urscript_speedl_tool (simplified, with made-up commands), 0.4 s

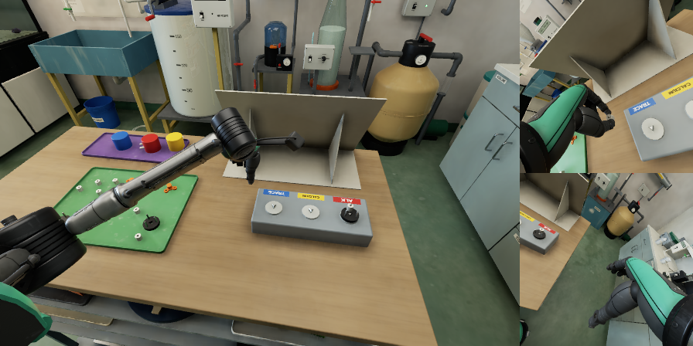R 413 274 163, 0 100 -1, 29 1 96, 96, tips 15 -12 123, 21 106 124, 4 106 125, -13 107 122, -28 104 102. L -27 409 452, -1 100 4, -6 3 -100, 2, tips 15 -34 125, 16 -57 126, 7 -44 66, -10 -41 59, -22 -41 54. Base. Head 17 39. Camera 532, -1 66 75, 100 1 0

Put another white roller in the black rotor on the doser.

right: speedl(in_tool([0.000, 0.000, 0.000, 0.00, 0.00, 0.00]), a=5)
right: rq_move(0)
right: set_thumb([0.000, 0.000, 0.000])
right: set_index([0.000, 0.000, 0.000])
right: set_middle([0.000, 0.000, 0.000])
right: set_ring([0.000, 0.000, 0.000])
right: set_little([0.000, 0.000, 0.000])
left: speedl(in_tool([0.222, 0.064, -0.025, 0.01, 0.02, -0.03]), a=5)
left: rq_move(254)
left: set_thumb([0.000, 0.000, 0.000])
left: set_index([0.000, 0.000, 0.000])
left: set_middle([0.000, 0.000, 0.000])
left: set_ring([0.000, 0.000, 0.000])
left: set_little([0.000, 0.000, 0.000])
set_base([0.000, 0.000, 0.000])
set_head([0.00, 0.00])
